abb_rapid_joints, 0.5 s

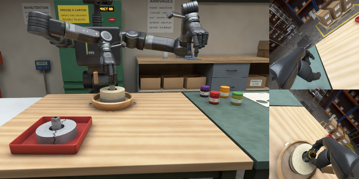R joints 104 4 -99 120 60 -88 109, 343 87 138, 0 0 -100, 98 18 0, 21, tips 9 29 124, 24 65 124, 6 65 125, -10 43 56, -22 42 51. L joints 59 71 -22 100 72 -91 16, 470 451 272, 0 0 -100, -100 0 0, 33, tips 15 -13 124, 15 -80 125, 6 -43 74, -10 -41 66, -21 -39 60. Torso joints 278. Camera 1224 105 326, -96 11 -27, 11 99 0
T_ROB_R: MoveAbsJ [104.3,3.9,-99.1,120.2,59.9,-88.1,109.1], vmax, fine, tool0;
T_ROB_R: g_MoveTo 20.7;
T_ROB_R: Set_thumb [9.5,29.3,123.6];
T_ROB_R: Set_index [23.9,65.0,124.5];
T_ROB_R: Set_middle [6.3,65.0,124.7];
T_ROB_R: Set_ring [-10.1,43.3,55.8];
T_ROB_R: Set_little [-21.8,42.0,51.2];
T_ROB_L: MoveAbsJ [58.9,71.1,-21.6,100.0,72.0,-91.4,16.4], vmax, fine, tool0;
T_ROB_L: g_MoveTo 33.5;
T_ROB_L: Set_thumb [14.8,-13.2,124.3];
T_ROB_L: Set_index [14.7,-80.2,125.4];
T_ROB_L: Set_middle [6.4,-43.2,73.8];
T_ROB_L: Set_ring [-9.7,-40.5,65.6];
T_ROB_L: Set_little [-21.5,-39.2,59.5];
Set_torso [278.3];

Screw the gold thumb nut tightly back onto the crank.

T_ROB_R: MoveAbsJ [101.5,-3.4,-95.8,112.8,66.5,-104.0,127.1], vmax, fine, tool0;
T_ROB_R: g_MoveTo 5.7;
T_ROB_R: Set_thumb [27.7,60.2,110.8];
T_ROB_R: Set_index [21.4,51.8,120.1];
T_ROB_R: Set_middle [5.6,52.1,118.8];
T_ROB_R: Set_ring [-10.2,43.6,55.6];
T_ROB_R: Set_little [-21.1,41.2,52.0];
T_ROB_L: MoveAbsJ [59.7,70.9,-21.6,99.9,72.0,-92.1,16.3], vmax, fine, tool0;
T_ROB_L: g_MoveTo 33.8;
T_ROB_L: Set_thumb [14.7,-13.3,124.3];
T_ROB_L: Set_index [14.8,-80.3,125.4];
T_ROB_L: Set_middle [6.4,-43.9,73.3];
T_ROB_L: Set_ring [-9.7,-40.4,64.8];
T_ROB_L: Set_little [-21.2,-39.1,59.0];
Set_torso [275.1];
